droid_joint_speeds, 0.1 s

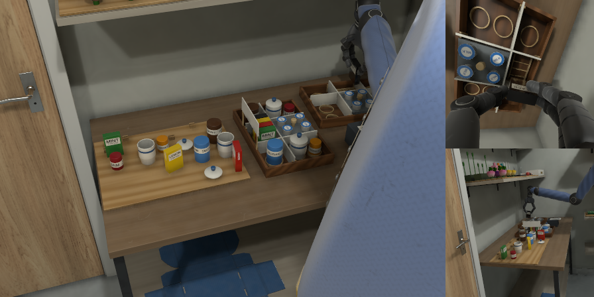R joints 19 29 51 73 -3 -94 -24, 555 -1017 150, 9 -22 -97, 86 -47 18, 40, tips 0 -32 177, 15 22 176, -15 38 179. Torso joints 932. Base. Camera 2 521 1021, 48 -62 -63, -80 -60 -2

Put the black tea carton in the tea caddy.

[0.04, 0.07, -0.01, -0.35, 0.01, 0.16, 0.01, 0.84, 0.000, 0.000, 0.000, 0.000, 0.000, 0.000, 0.000, 0.000, 0.000, 0.001, 0.000, 0.000, 0.00]
